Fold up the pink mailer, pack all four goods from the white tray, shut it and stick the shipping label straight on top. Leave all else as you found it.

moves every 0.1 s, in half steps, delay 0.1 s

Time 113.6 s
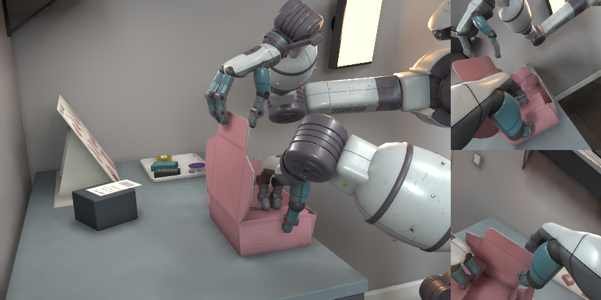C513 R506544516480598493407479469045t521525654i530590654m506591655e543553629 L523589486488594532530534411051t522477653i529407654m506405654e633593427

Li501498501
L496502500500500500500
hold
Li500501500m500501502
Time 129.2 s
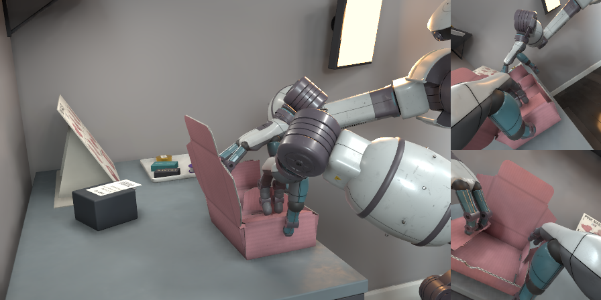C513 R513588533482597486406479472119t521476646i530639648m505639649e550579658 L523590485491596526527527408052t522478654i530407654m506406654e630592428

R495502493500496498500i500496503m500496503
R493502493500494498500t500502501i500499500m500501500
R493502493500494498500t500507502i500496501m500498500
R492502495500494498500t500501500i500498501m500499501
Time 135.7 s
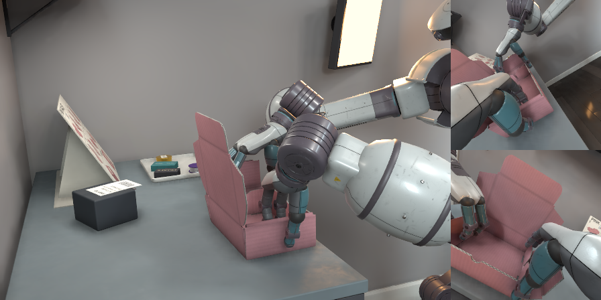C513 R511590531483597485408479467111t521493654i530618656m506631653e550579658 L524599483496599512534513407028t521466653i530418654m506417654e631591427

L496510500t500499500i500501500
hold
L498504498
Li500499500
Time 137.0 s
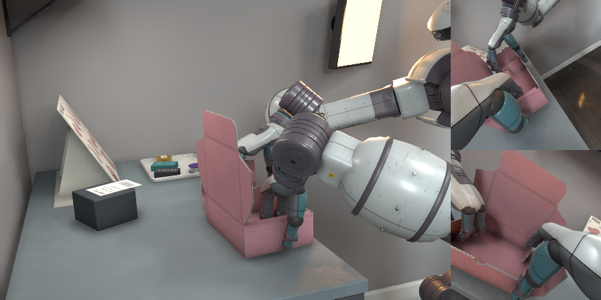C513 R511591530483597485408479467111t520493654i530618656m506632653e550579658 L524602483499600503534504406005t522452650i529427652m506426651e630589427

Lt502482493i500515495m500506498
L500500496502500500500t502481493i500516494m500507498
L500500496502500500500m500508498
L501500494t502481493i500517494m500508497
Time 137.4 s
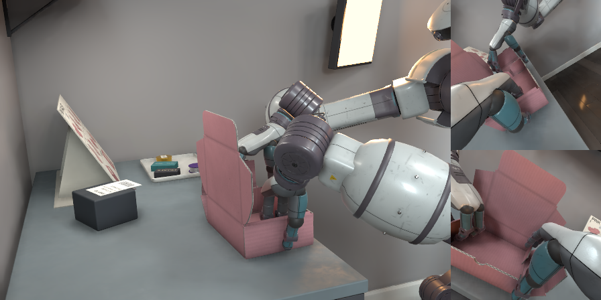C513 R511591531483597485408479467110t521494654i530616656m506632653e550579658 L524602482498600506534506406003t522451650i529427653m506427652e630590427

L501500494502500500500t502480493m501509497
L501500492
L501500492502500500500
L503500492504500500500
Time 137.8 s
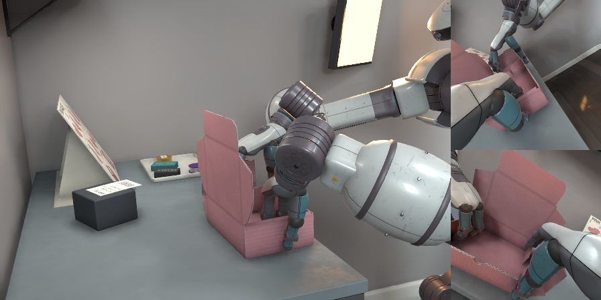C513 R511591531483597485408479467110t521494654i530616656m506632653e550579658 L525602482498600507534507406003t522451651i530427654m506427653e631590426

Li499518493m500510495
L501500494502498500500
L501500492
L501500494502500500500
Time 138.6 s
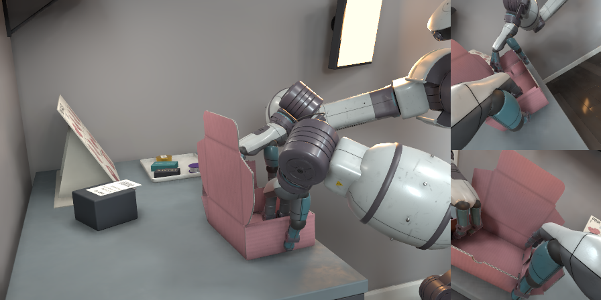C513 R511591530483597485408479467110t521494654i530616656m507631653e550579658 L525602481497599510534510407003t522451651i529427654m506427653e632591426

R502504502500500498500 Lt501481492m501511494
R506496505
R509482507500500498500
R512466505500500500500t500503501i500498500m500496501
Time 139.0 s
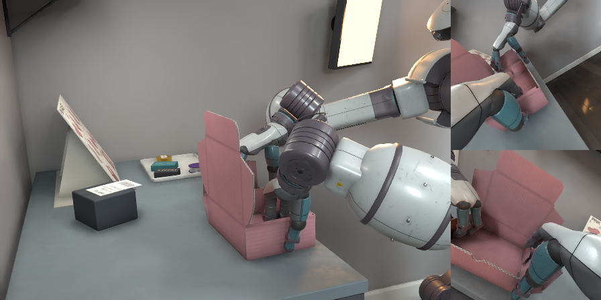C513 R512590531483597485408479466108t521495654i530616656m506628654e550579659 L525602480497599510534510407003t522451651i529428654m507428653e633591426

R522458496500500504500t500504501
R534464485499498510500t500497499i500503499m500498500
R526482487t500499499i500501499m500496500
Rt500502498i500497499m500493499
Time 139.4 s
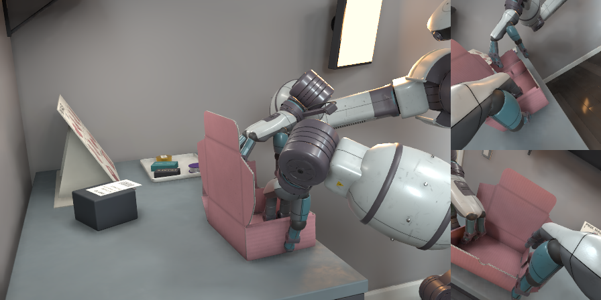C513 R517582530479596484410474466105t521496654i530617655m506625655e549577657 L525602480497599510534510407003t522451651i529428654m507428653e633591426

Rt500508499i500491500m500490500
R500500500t500509499i500490500m500489500
R502498498t500510500i500489500m500489500
R522492482499498510500t500510500i500489500m500489500
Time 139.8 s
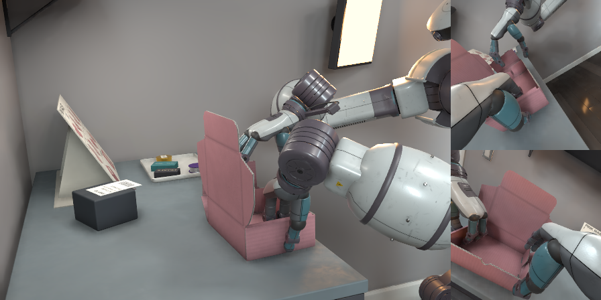C513 R517582530479596484410474466087t522504653i530607655m506614655e549577657 L525602480497599510534510407003t522451651i529428654m507428653e633591426

R546486462498494522500t500511500i500490500m500489500
R557486452497492526500t500511500i500495500m500489500 Lt501481493m500512494
R555488451498492524500t500502500i500497500m500499500e492498461
R551494451496492520500t501514499i500489498m500495499e494500459
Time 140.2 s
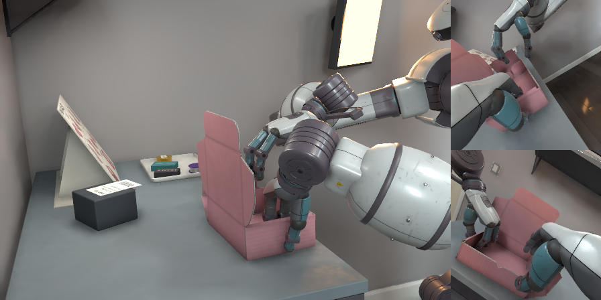C513 R524580523468593482415463463065t521515653i530597655m506602655e548577652 L525602480497599510534510407003t522451651i529428654m507428653e633591426

R549498449496494518500t500499500i500498500m500498500e493502455
R545506448496494516500t500502500i500501500m500495500
R544508446495494514500t499498501m500497501 Lt501481492i501516494
R542512444495494512500t500501500m500497500
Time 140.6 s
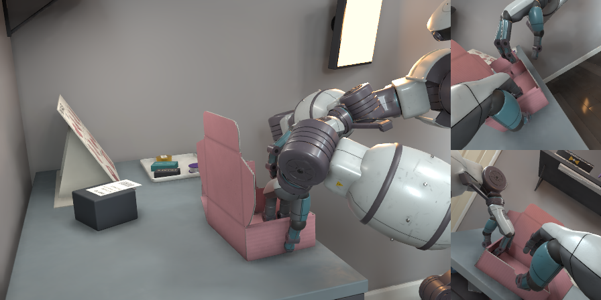C513 R535579511455586477423449460057t522519653i530594655m506598654e547578642 L525602480497599510534510407003t522452651i529428654m506428653e633591426

R540514446495494510500e501514452
R540514446495494510500e501510452
R538514446493494509500e503512452
R530518445495494508500e505516452
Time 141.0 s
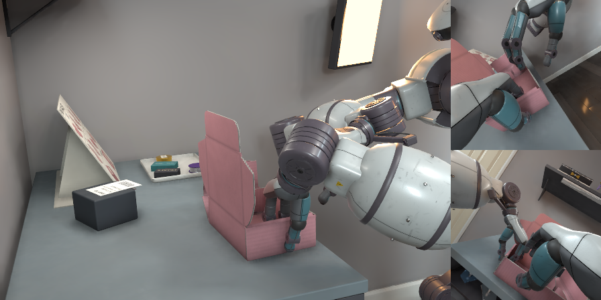C513 R544582499450582471429442459055t522520653i530596655m506596654e547581631 L525602480497599510534510407003t522452651i531428654m506428653e633591426

R519522448497496506500e506514456
R506522456498498504500e506512464
R499518466e504510476 Lt500481493i498515494m500512493
R496514481
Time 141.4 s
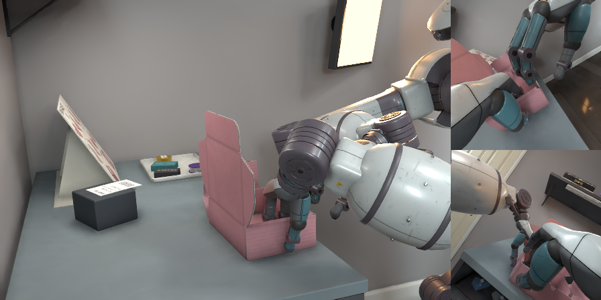C513 R547586488447579469432439459055t522520653i530596655m506596654e548584621 L525602480497599510534510407003t522452651i531428654m506428653e633591426

hold
hold
hold
hold
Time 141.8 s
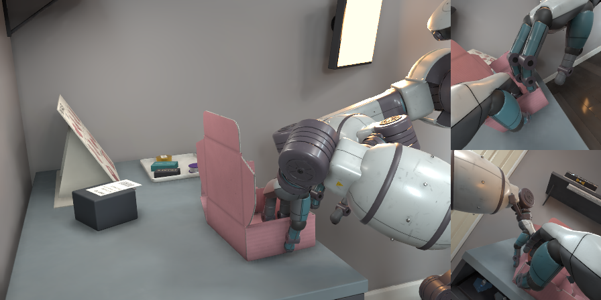C513 R547587487447579468433439459055t522520653i530596655m506596654e549584620 L525602480497599510534510407003t521452651i529428654m505429652e633591426

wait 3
R502500500
hold
hold
Lt500482493m501513493
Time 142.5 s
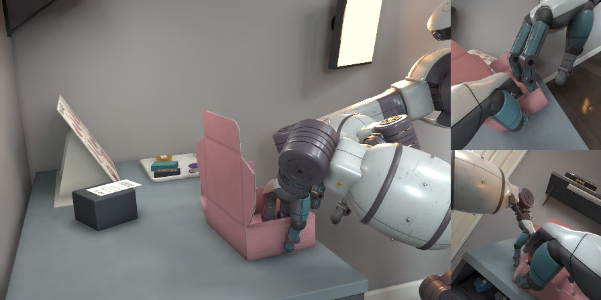C513 R547587487447579468433439459055t522520653i530596655m506596654e549585620 L525602480497599510534510407003t522452651i529428654m505429652e633591426

R498502500
R498508498500498500500
R496516496
R496518496500498500500
R498518498
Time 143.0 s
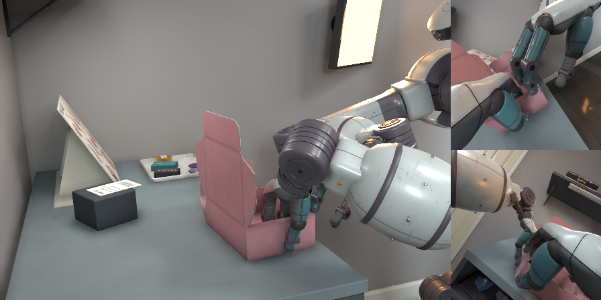C513 R547589486448579468433439459055t522520653i530596655m506596654e549586620 L525602480497599510534510407003t521452651i529428654m505429652e633591426

R500518500
R502514500
R500512500
hold
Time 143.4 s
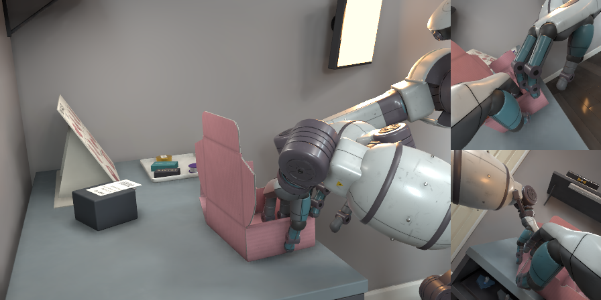C513 R547591486447578467434438458056t522520653i530596655m506598654e550588621 L525602480497599510534510407003t521452651i529428654m505429652e633591426

Lt500482493m502513492
Rm500496501
Lt499487496i501511496m501511494
Rm500495501 Lt499492497i501507497m500507496
Lt499495499i501504499m500505498
Rm500494500 Lt499497499i500502499m501503499
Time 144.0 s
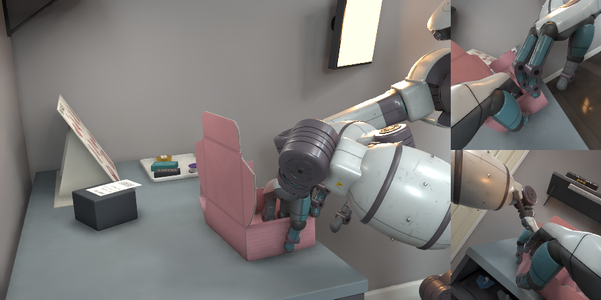C513 R547591486447578467434437459056t522520653i530596655m506598655e550588621 L525602480497599510534510407004t521453651i530428654m505429652e633591426

Lt499498499i500501499m501502499
Lt500499499m500501499
Rm500494499 Lt500498500i500503500m500502500
Rm499493499 Lt500498500
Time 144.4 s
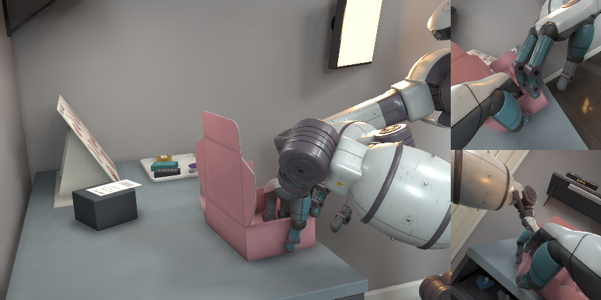C513 R547591486447578467434437459056t522520653i530596655m506598655e550588621 L525601480497599510534510407006t521454652i530427654m506428653e633591426

Lt500499500i500503500m500502500
Lt500498500
Rm500493499
Rm500492499
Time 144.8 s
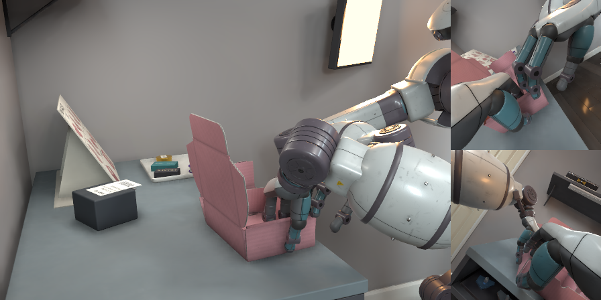C513 R547591486447578467434437458056t522520653i530596655m505597655e550588621 L525601480497599510534510407006t521455652i530428654m506428654e633591426

R496514500
R496516500m501492499e500500504
R496520500e500502504 Lt501498499
R496524500m501491499e502506504
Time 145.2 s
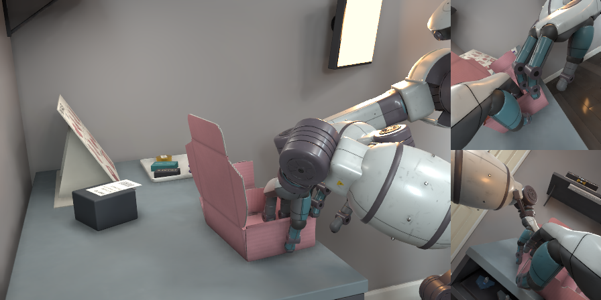C513 R547591486446578467434437458056t522520653i530596655m505597655e550587621 L525601480497599510534510407006t521454652i530428654m506428654e633591426

R496526500
R494528497m500489499 Lt501498500
R494528497
R494528497m500487499
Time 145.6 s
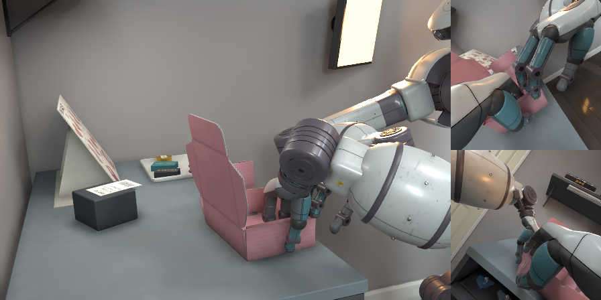C513 R547592486445577466435436459057t522520653i530596655m506599654e550588621 L525601480497599510534510407006t521455652i530428654m506428654e633591426

hold
Rm500486499
Rm500485499
Rm500484499 Lt501499500i500501500m500501500
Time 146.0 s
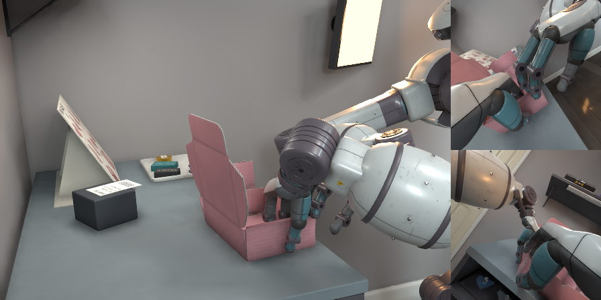C513 R547592486445576466436435459057t522520653i530596655m506600654e550588621 L525601480497599510534510407006t521455652i530428654m506428654e633591426

Rm501483499 Lt500501500i500499500m500499500
Rm501483498
Rm501482498 Lt500501500
hold
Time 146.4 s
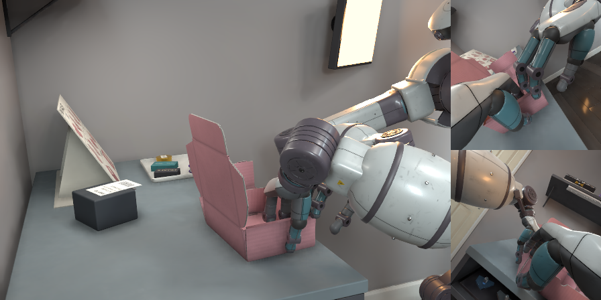C513 R547592486445576466436435459057t522520653i530596655m506599655e550588622 L526601480497599510534510407008t521456653i530426655m505427654e633591426

Rm501481497
hold
Rm501480497
hold
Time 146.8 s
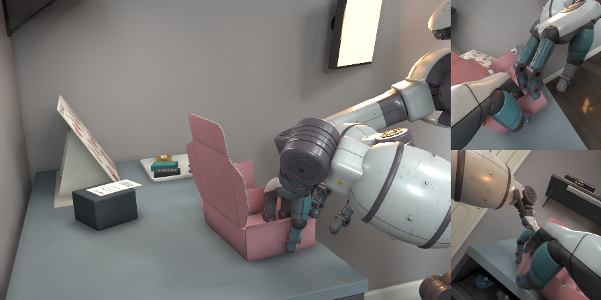C513 R547592486445576466436435459056t522520653i530596655m506598655e550588622 L525601480497599510534510407009t521456653i530426655m505427654e633591426

Rm500480497
Rm500479496
L496504496
hold
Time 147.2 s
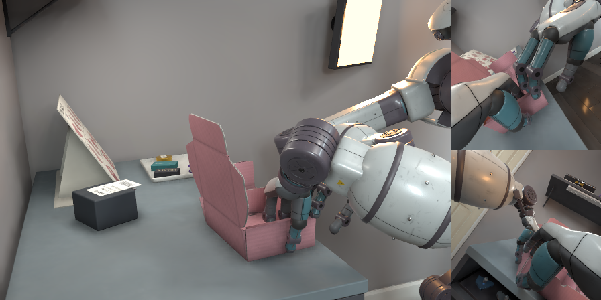C513 R547592486445576466436435459056t522520653i530596655m505598655e550588622 L525601480497599510534510407009t521456653i530426655m505427654e633591426

Rm501478496
hold
hold
R494524497m501478496
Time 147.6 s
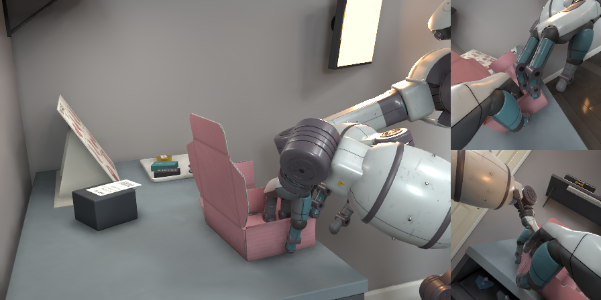C513 R546592486445576466436435459056t522520653i530596655m506598655e550588622 L525601480497599510534510407009t521456653i530426655m505427654e633591426

R496522498m501478495 Li500501499
R496520498m501478495
R498518498
R498516500503498492500 L498502498
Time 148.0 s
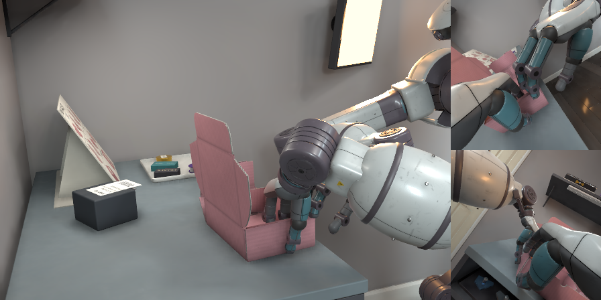C513 R546592486445577467435436459055t522520653i530596655m506596655e550588622 L525601480497599510534510407009t521456653i530426654m505427654e633591426

R500514500
R502512500m500480495
R502510500
R502510500m500482495 Li500501500
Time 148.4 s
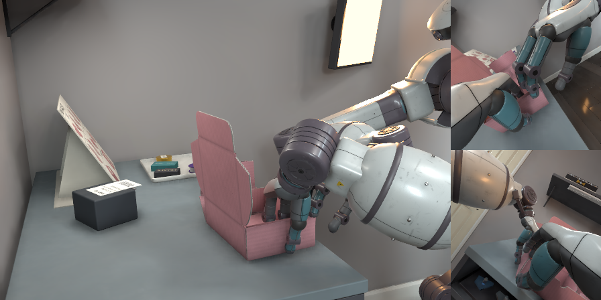C513 R546591486446577466435436458054t522520653i530596655m506593655e549587622 L525602480497599510534510407009t521456653i530426654m505427654e633591426

R500508500 Lm500501499
Rm500485495
Rm500487496 Li500502500
Rm500489497
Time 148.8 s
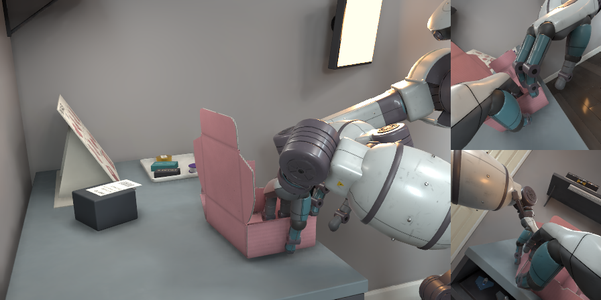C513 R546591486447578466435437458052t522520653i530596655m506589654e549587622 L525601480497599510534510407009t521456653i530426654m505427653e633591426

Rm500491497
Rm500492497
R500520500m500493498
R500526500m500493498
R500530500m501493499e502508504
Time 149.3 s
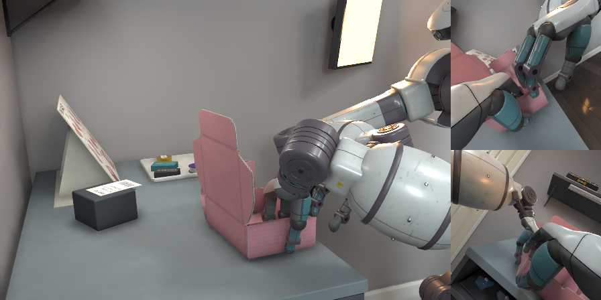C513 R546591486447578466435437458052t522520653i530596655m506590653e549587622 L525602480497599510534510407009t521456653i530426655m505427653e633591426

R498534500
R494538499m501490499 Li499501500
R492542497 Lm500500501
Rm500487499
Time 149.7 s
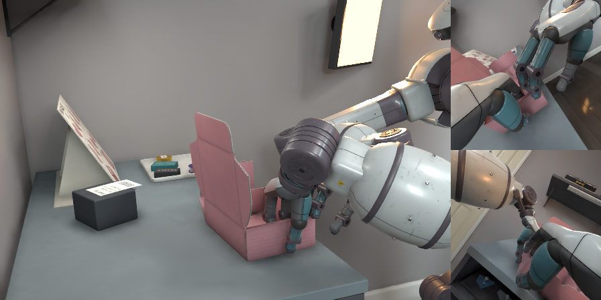C513 R547593487445576466436435459056t522520653i530596655m506598653e550588622 L526601480497599510534510407009t521456653i530426655m505427653e633591426

Rm500485500
Rm500484500
Rm501483500
Li501501499
Rm501482500e512534503
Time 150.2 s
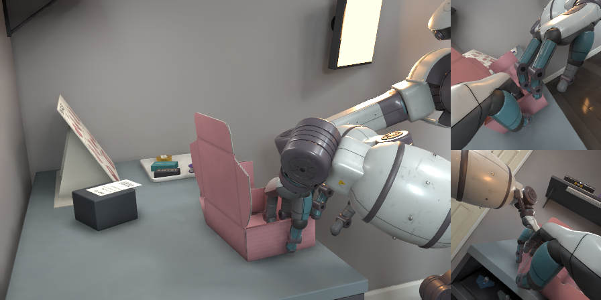C513 R547593487444575465437434459057t522520653i530596655m505599654e550589622 L526601480497599510534510407009t521456653i529426655m505427654e633591426

R488538495m500481499e524562500
Rm500481499e532576499
Re534576497
Rm501480498e537574496
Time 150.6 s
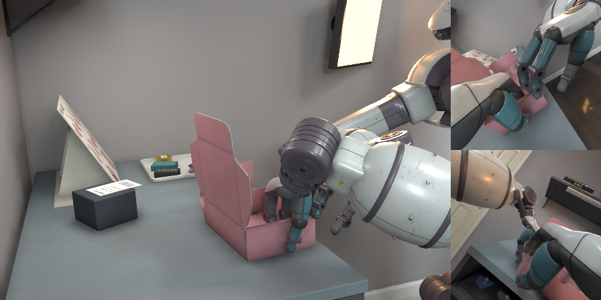C513 R547593487444575465437434459057t522520653i530596655m505599655e553598622 L526601480497599510534510407009t521456653i530426654m505427654e633591426

Rm501480498e539574492
Rm501479498e543572490 Li500501500
Rm501479498e537558494
Rm501478497
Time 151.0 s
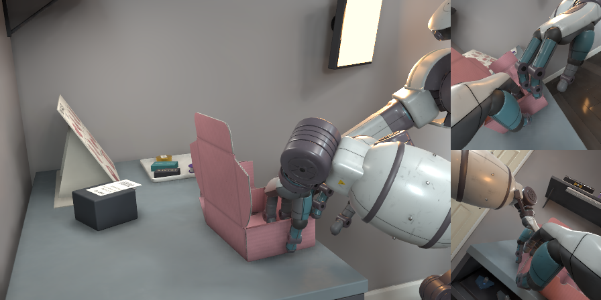C513 R547593487444575465437434459057t522520653i530596655m506599655e561611620 L526601480497599510534510407009t521456653i530426654m505427654e633591426

hold
Rm501477496
hold
Rm500477496
R488538495t500501500i500498500m500488498
R490530495505500488500t500504500m500494499
R494520497503500492500t500506499i500496499m500496499
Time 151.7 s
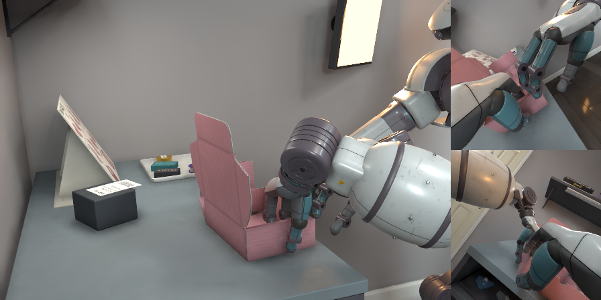C513 R547593487444575465437434459056t522520653i530595655m506598655e563614620 L526601480497599510534510407009t521456653i530426654m505427654e633591426

R496508500503500494500i500497500
R500492500500500496500m500495500
R510468505500500498500t500501500 Li499501500
R516446518500496498500t500496501i500502500e484474496
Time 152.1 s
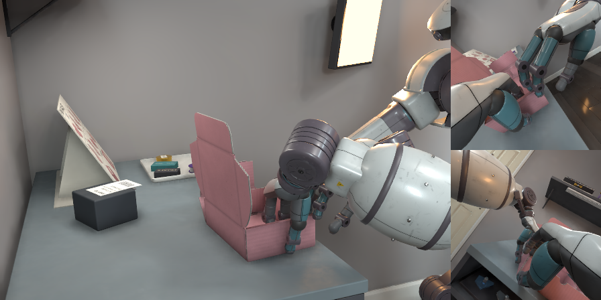C513 R547592487444575465437434459048t522526652i530592654m506597654e563614619 L525602480497599510534510407009t521456653i531426654m505427654e633591426

R503444549504484496500e472464553
R480454582506472497500e474462620
R468462599504464496500i500501500e479456663
R465466603504460496500e490448674
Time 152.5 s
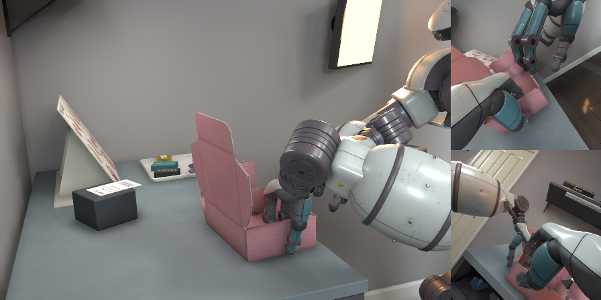C513 R548582496448576461442435451051t522523653i530593654m506595654e558608630 L525602479497599510534511407009t521456653i530427655m505427654e633591426

R464470601504460496500e502438675 Li501500500
R464472599504460496500e515428672
R462478599504460496500e527420666
R460486596504462496500e535414652
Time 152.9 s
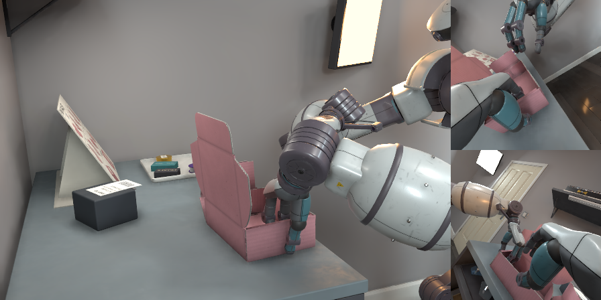C513 R541575517462579452457439434052t522522653i530594654m506595654e558595666 L525602480497599510534511407009t521456653i530426655m505427654e633591426

R459492588504464496500e537414628
R462498577504468496500e534420600
R463502571502470496500
R463504569502472496500e530460557
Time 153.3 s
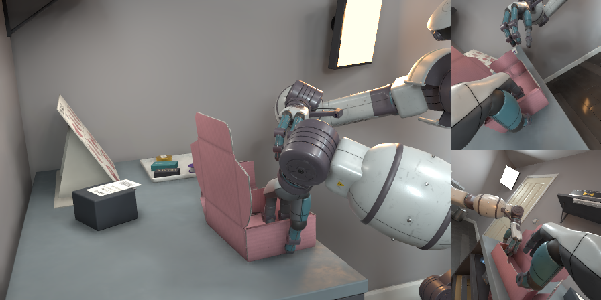C513 R534574535476581447475442422052t522522653i530594654m506595654e565578693 L525602480497599510534510407009t521456653i531426655m505427654e633591426

R461504566502472496500e527508533
R461508570505470494500e523546512
R456510580506466497500e518548504
R453510584506462497500e508534497
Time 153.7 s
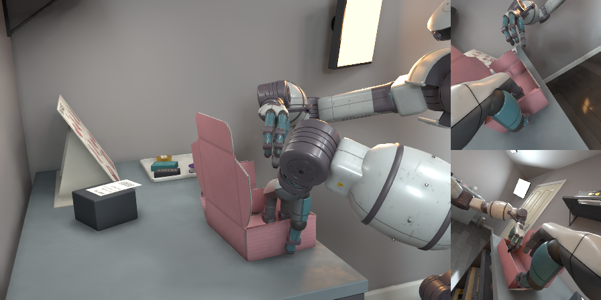C513 R527574549489583445491444417052t522522653i530594654m506595654e571577702 L525602480497599510534510407009t521456653i531426655m505427654e633591426

R451510581506460497500e495522485
R442516558506460497500e476518459
R427522527506462497500e451510427 Lt500499500
R418530492506464497500e436500401 Lt500499499
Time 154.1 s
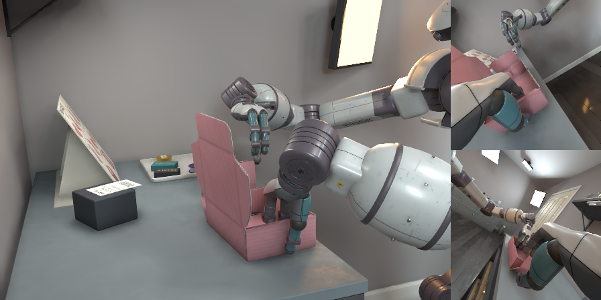C513 R517576565506585447514447416052t522522653i530594654m506595654e570583698 L525602480497599510534510407009t521456653i531426655m505427654e633591426

R413534463508466497500
R427530450506476499500 Lt500499499
R449522451
R471512469
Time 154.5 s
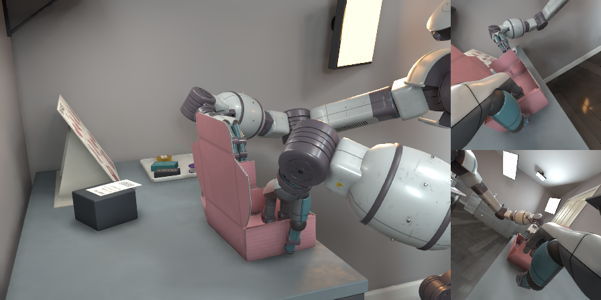C513 R501582560519586453533449421052t522522653i530594654m506595654e557583675 L525602480497599510534510407009t521456652i531426655m505427654e633591426

R487506489 Lt500499500m500501499
R496502498
R500502500502500500500 Li499500499
hold
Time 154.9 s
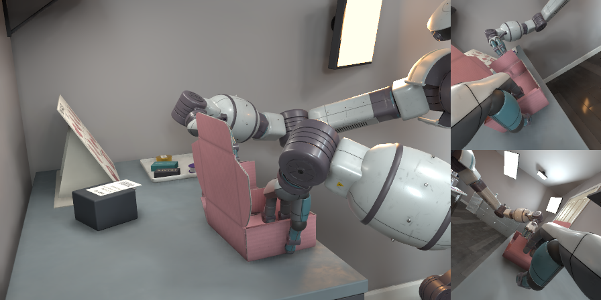C513 R497583556519586453533450420052t522522653i530594654m506595654e555583670 L525602480497599510534510407009t521456652i531426655m505427654e633591426

Lt500500501i500499500m500499500
L500500500496500498500t500504501i500496501m500495500
R500500500 L500498502488498495500t500510501i500492501m500490501
L499498506484498494500t500513500i500490500m500488500
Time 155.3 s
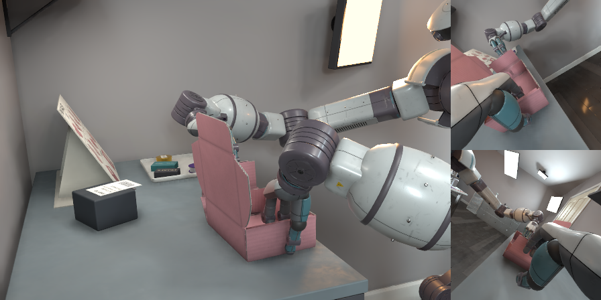C513 R497583556520587454533450420052t522522653i530594654m506595654e554582669 L525602480497599510534510407010t521456653i530426654m505426654e632591426

L501498506483496494500t500514500i500488500m500488501
L500498504483496494500t500513500i500488500m500489500
L500498504483498494500
L499498508486498497500
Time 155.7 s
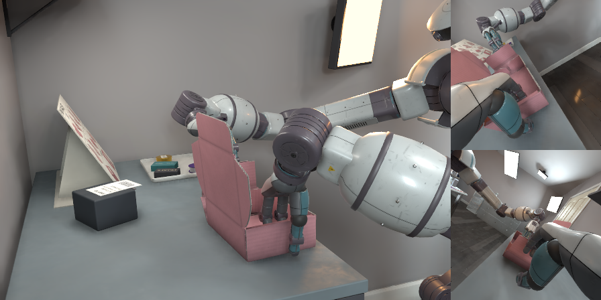C513 R497583556519587454533450420052t522522653i530594654m506595654e554582669 L525601480502600497537496407040t521472653i530412655m505411654e629587426

L497498510492500497500t501502500
L497498510496500498500i500498500
L495500510i500499500
R505498490 L495504510496500500500
